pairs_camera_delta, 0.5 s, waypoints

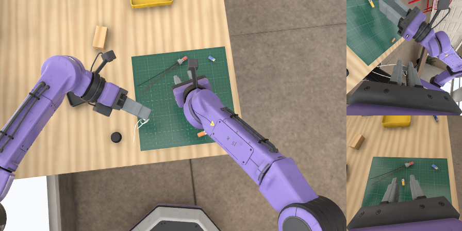R 31 -108 957, -19 -45 87, 94 -34 4, 32. L -76 -8 815, 78 40 48, 48 10 -87, 16. Camera 997, 0 -16 -99

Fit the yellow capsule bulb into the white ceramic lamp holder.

R: position x=-9 y=+1 z=+20 rotation rx=+0.4 ry=-0.9 rz=+1.0 | L: position x=-18 y=+5 z=-1 rotation rx=-2.4 ry=+1.5 rz=+0.4 grip=-16
